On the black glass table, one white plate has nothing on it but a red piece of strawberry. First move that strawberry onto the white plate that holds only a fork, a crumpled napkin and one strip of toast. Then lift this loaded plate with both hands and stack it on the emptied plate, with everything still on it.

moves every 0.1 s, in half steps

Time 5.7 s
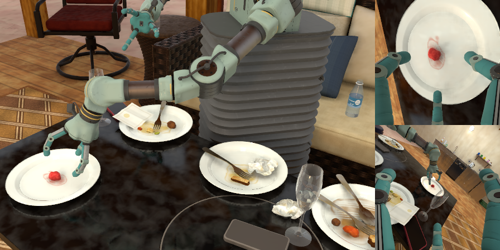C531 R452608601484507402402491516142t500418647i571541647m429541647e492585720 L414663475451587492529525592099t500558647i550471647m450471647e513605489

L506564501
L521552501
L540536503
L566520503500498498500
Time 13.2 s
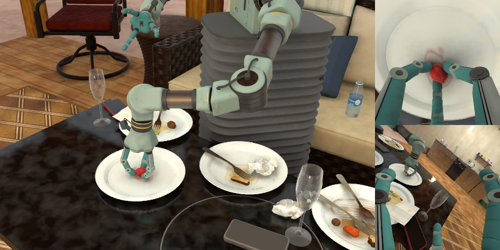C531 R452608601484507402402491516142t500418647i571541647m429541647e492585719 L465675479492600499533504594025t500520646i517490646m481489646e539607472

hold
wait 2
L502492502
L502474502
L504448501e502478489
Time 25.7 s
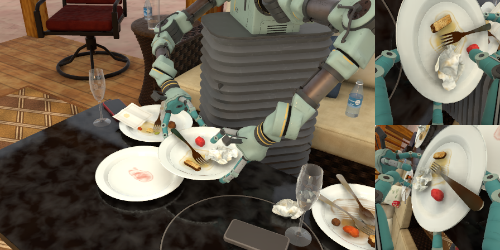C531 R500654503535544417483590541135t500425646i566538646m435537647e483615621 L526657466453577543443436551115t500565647i557466646m443468646e599560460

R405500499500532500500m501498501e482476504 L358500473498530502500
R405500497500530502500i497495502e485476499 L356498473498530500500
R407500496498530502500e488478494 L357498475498530500500i498505501m500502501
R406498495498530502500m501498500e492478492 L355498475498530500500
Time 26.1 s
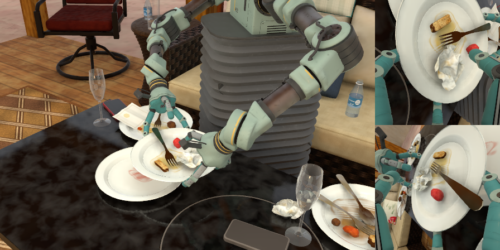C531 R484654503521544413490590543134t500425646i566538647m435537647e480612623 L504657462461576551453435560115t500565647i558466646m443468646e581574457

R410504494498528500500 L362502478498528500500
R414510493498524500500 L375508483498522500500
R427518494500516500500i496495501m500499500 L397514489498516500500m501501500
R441520495500510502500 L423518495i498505500
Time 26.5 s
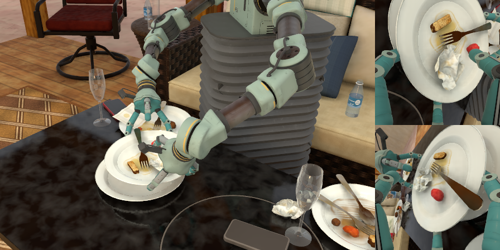C531 R469655502509544411496590544134t500425646i566537647m435537647e481612621 L483658458468576556461436566115t500565647i557467647m443468647e559587459

R460520497 L451516499
Ri496496501 L473510500498502502500
Li497505501
Li497505501
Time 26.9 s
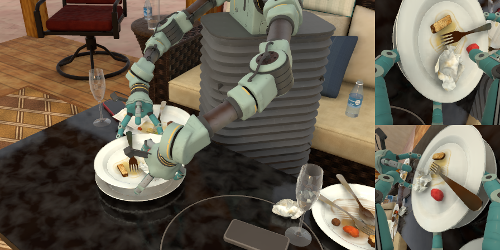C531 R464658501506544411497590544134t500425646i565537647m435537646e484615618 L477661458469576557462435566115t500565647i557467646m443467647e550590462

hold
R504500501m501499501
R504502501 L501498504
R504510501 L501506504m500502500
R504518501i498497501m502498501 L500516502i497505501
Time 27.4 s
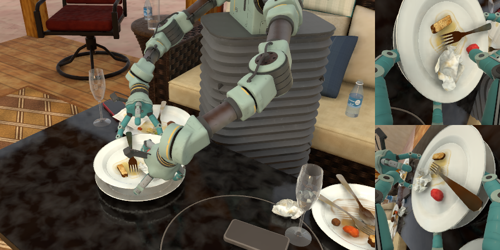C531 R463659501506544411497590544134t500425646i564537646m434538646e484615618 L477661458469576556462435566115t500565647i557467646m443467647e550590462

R504524501 L500522502
R504526499m503498501 L500524502t500504500i500503501m497500500
L502516502i501502501m496499500
R506510501m503497501 Lt500504500i502502501
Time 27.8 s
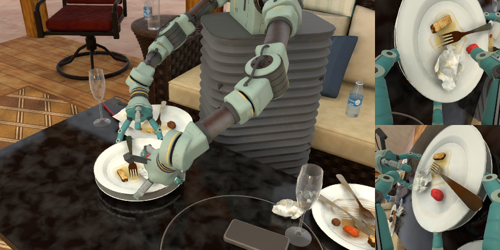C531 R463662501506544411497590544134t500425646i565538646m435538647e486618617 L476665458469576557462435566120t500569647i559466647m440466647e548593463

R506504501 L504500499t500505500i504501501m494497500
L504498499t500503500
L503498497t500506500i509498500m494496500
Rt500498501i499497502m500498501 L503498497t500502500i507498500m499499500
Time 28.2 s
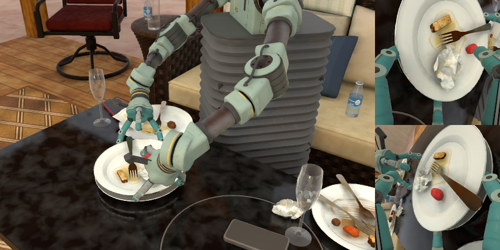C531 R464663501506544410497590544133t500425646i565537646m436537647e487618616 L477665457469576557462435566134t500575647i565464647m434463647e548593463

R502498508i500498502m499499501 L503500497t500507500i511495499m496497500
R501498514t500497500i501499501m497500500 Lt500503500i506498499m499499500
R500498518i501498501m497500500 L506502499t500506500i504497499m495497500
R501500520t500496500i503500501m495501500 L506504499i500498500m497498500
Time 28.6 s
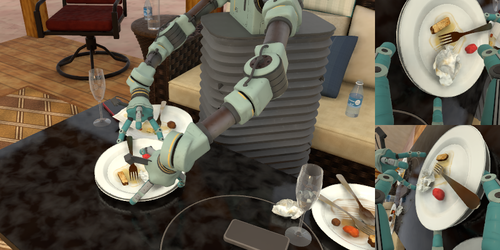C531 R463663502506544410497590544139t500422647i566538648m433539647e486618618 L477665457469576556463435567142t500581647i573460646m430460646e547593463

R501500520t500497500i504500500 L506504499i499499500
R501504520t500497500i505501499m494501499
R501504520i504500499m495501499
R502504520i503500499
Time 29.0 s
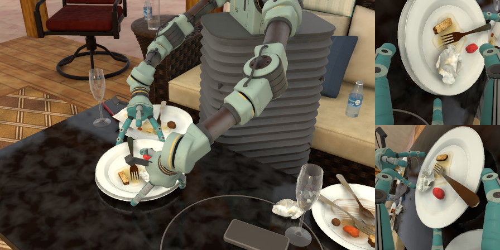C531 R463663505506544410496590544142t500418647i572541647m427542646e485619621 L477666456469576556463436567142t500582647i571460647m429459646e547593463

R502504516
hold
Ri499500500m501499500
Ri499501500m502500500
Ri499501500m502500500
Rm502500500
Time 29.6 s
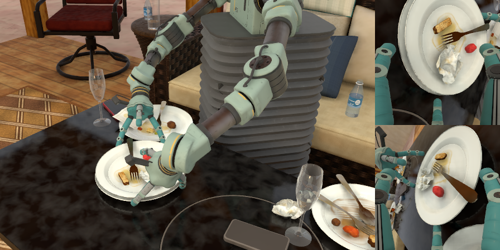C531 R463664507506544411496590544142t500418647i571541647m428541646e485619623 L477666456469576556463436567142t500582647i571460647m429459646e547593463

hold
hold
hold
R503498503 L503498505
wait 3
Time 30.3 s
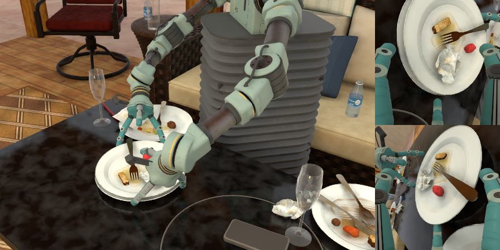C531 R463664507506544411496590544142t500418647i571541647m429541646e484619623 L477666456469576556463436567142t500582647i571460647m429459646e548593463

L500500502
hold
R501502504 L502488500t500491500i492504500m508504500
R502506508 L507468494t500488500i489505500m511506500
R501508514 L512442489t500489500i490505500m510506500
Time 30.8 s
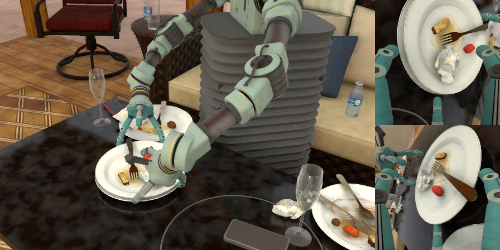C531 R463664507506544411496590544142t500418647i571541647m429541646e484619623 L477664456469576556463436567132t500574647i564463647m436463647e548592463

R501502520 L517418486500496500500t500498500i497501501m503502501
R499488525 L523414491500488498500t500490502i485509503m515509503
R498466529 L528424504497476497500t500501499i498501499m501501499
R498442535498500498500 L532448522497464495500t500500499m500500499
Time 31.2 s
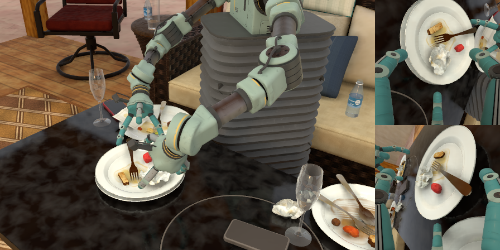C531 R463663510506544411496590544142t500418647i571541647m429541646e482618627 L480652454466577554459436565110t500566648i553469649m447469649e557585459

R498418546 L533470536497456495500t500499499i499501499m501501499
R500404553e433406564 L533486544497452495500t500499499i503498499m497498499
R499396558 L531494548497450497500
R500408553 L529500549499450496500
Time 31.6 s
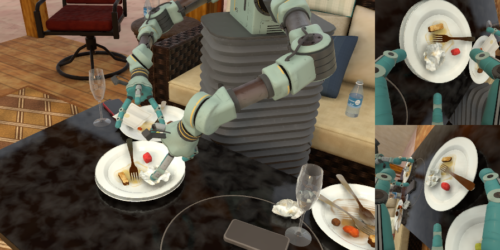C531 R462648518506543410497590543142t500418647i571541647m429541646e472605638 L485648459457580542441440554116t500567646i557467647m443467647e573577456

R502424545 L528502549499450496500t500501500
R503448530 L528504549499450494500
R504470518 L528504551497450495500
L528504551497450495500
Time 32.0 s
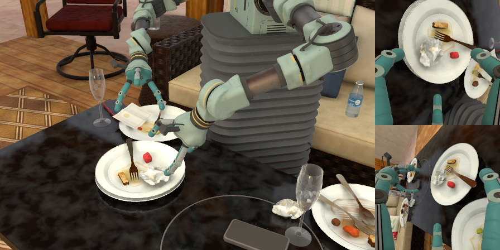C531 R462638523506543410497590543142t500418647i571541647m429541646e467593643 L489649466449582528427442537119t500568646i558466647m441466647e583571457

L526504552497450497500
L526506550499450496500
L526512550499450496500
L525522548499450494500
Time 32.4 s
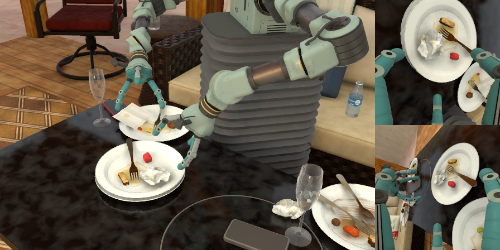C531 R462638523507543410497590543142t500418647i571541647m429541646e467593644 L493650473446584512418445516120t500568646i558466647m441466647e587569457

L525536546497452495500
L519554539497458497500
L512574528498470500500
L506582519498482500500
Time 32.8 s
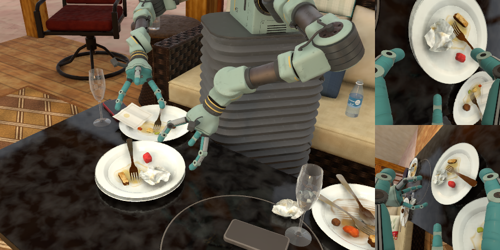C531 R462638523507543410497590543142t500418647i571541647m429541646e467593644 L497657479447585499415447497120t500568646i558466647m441466647e584572457

L504578509
L503558505500496500500
L502534502
hold
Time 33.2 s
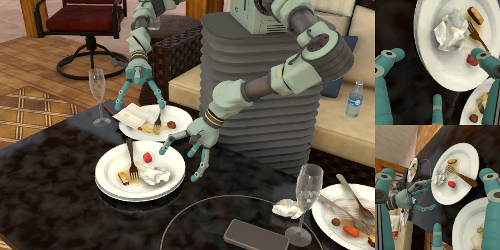C531 R462638523507543410497590543142t500418647i571541647m429541646e467593644 L497668480447585497415447494120t500568646i558466647m441466647e579578457

hold
L502502502
hold
L498502502
L480500501
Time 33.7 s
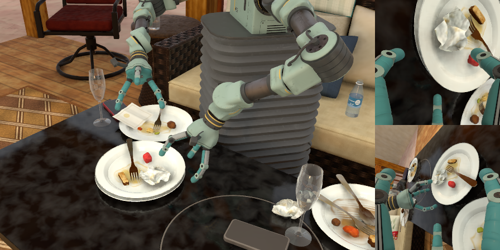C531 R462638523507543410497590543142t500418647i571541647m429541646e467593644 L497668480447585497415447494120t500568646i558466647m441466647e579578457

L457500500
L436500496
L423502497e443526503
L417502496
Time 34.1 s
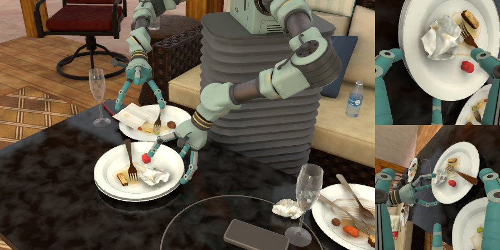C531 R462638523507543410497590543142t500418647i571541647m429541646e467593644 L487669479448585496415448494123t500568646i560463646m440463646e574582457

L411498496
L409500496i499504501m501504500
L409500496
L409500498i498504501m501505501
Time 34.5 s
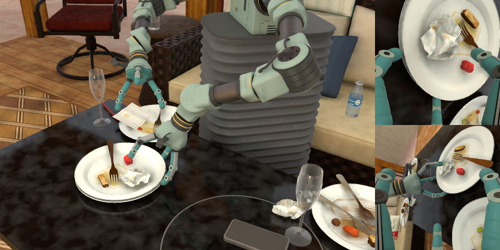C531 R462638523507543410497590543142t500418647i571541647m429541646e467593644 L473669478448585496415448494122t500568646i561464646m441464646e564586458

L409498498i498504501m501505501
L411498498i497504502m501505501
L411498496i497505502m501505501
L411500496
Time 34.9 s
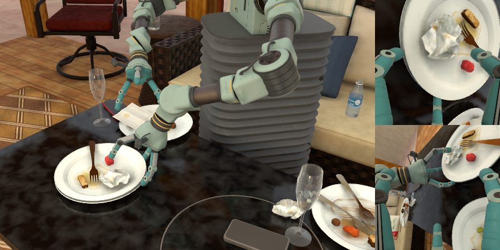C531 R462638523507543410497590543142t500418647i571541647m429541646e466593644 L459669477448585496415448494121t500568646i560466647m440465646e553590461

L411500496498500502500m502505501
L409500498i497504501e423512530
L411498498e421510532
L411498496e420506535
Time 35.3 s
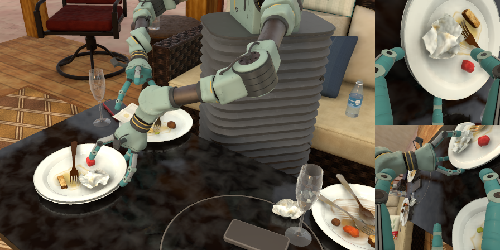C531 R462638523507543410497590543142t500418647i571541647m429541646e466593644 L445669477448585496415448494120t500568646i559467647m440466647e541592465

L413498495
L419498496i497502500
L430498497
L453500500
